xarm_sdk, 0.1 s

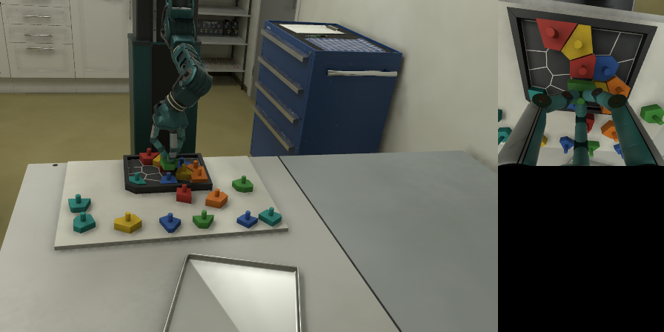R 292 -73 91, 0 0 -100, 51 86 0, 8, tips 0 -12 151, 10 6 152, -11 6 151. Base. Camera 1451 -353 691, -81 37 -46, 37 92 10
arm.set_servo_cartesian([291.8, -72.9, 90.9, -179.9, 0.1, 149.6])
arm.set_gripper_position(44)
arm.move_thumb(0.0, -12.2, 151.2)
arm.move_index(10.3, 6.0, 151.8)
arm.move_middle(-10.6, 6.1, 151.1)
base.move(0.0, 0.0, 0.0)

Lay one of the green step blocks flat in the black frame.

arm.set_servo_cartesian([292.2, -73.1, 91.0, -179.9, 0.0, 149.6])
arm.set_gripper_position(0)
arm.move_thumb(0.0, -4.0, 147.1)
arm.move_index(-1.0, -1.2, 145.4)
arm.move_middle(-0.5, 0.0, 145.0)
